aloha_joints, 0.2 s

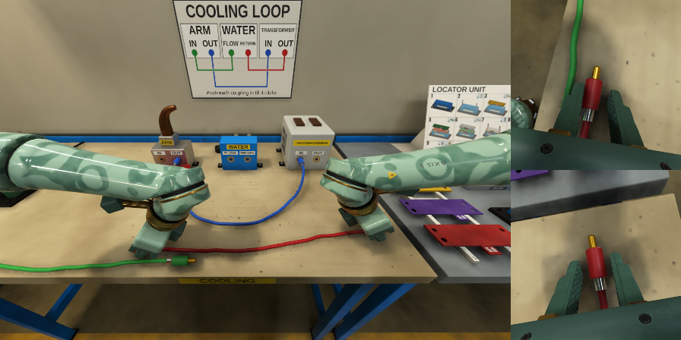R joints 128 38 -120 118 -141 129 114, 480 -291 17, 5 -60 -80, -100 -7 -1, 32. L joints -57 147 67 122 -140 138 122, 437 244 19, -1 60 -80, 100 0 -1, 27. Torso joints 188. Base. Head 0 35. Camera 225 0 376, 81 0 -58, 0 -100 0
[-0.994, 2.562, 1.172, 2.125, -2.440, 2.412, 2.126, 0.25, 2.227, 0.667, -2.101, 2.054, -2.463, 2.254, 1.990, 0.29, 0.188, 0.000, 0.000, 0.000, -0.001, 0.618]

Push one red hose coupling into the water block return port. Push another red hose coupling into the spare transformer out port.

[-0.994, 2.562, 1.172, 2.125, -2.439, 2.412, 2.125, 0.00, 2.228, 0.666, -2.101, 2.054, -2.462, 2.254, 1.989, 0.00, 0.188, 0.000, 0.000, 0.000, 0.000, 0.617]
